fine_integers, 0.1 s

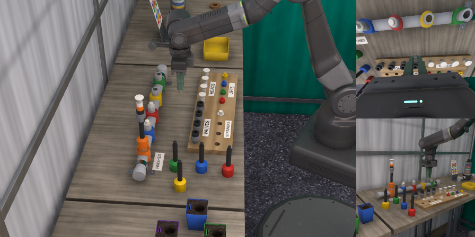R 539 226 128, -1 -1 -100, 45 -89 0, 11. Base. Camera -189 1369 1063, 43 -66 -62, -84 -53 -1
53942,22645,12816,30533,7238,-154,1138,0,0,0

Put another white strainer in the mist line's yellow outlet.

59282,22838,12115,30526,7238,-67,787,0,3,-1
